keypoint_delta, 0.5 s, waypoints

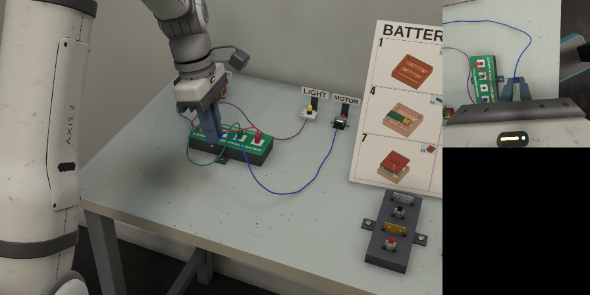R -20 575 803, 21 97 -11, -39 -2 -92, 13. Camera 680, -1 60 80, 100 1 0

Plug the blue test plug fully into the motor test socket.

R457544607596444456600446468
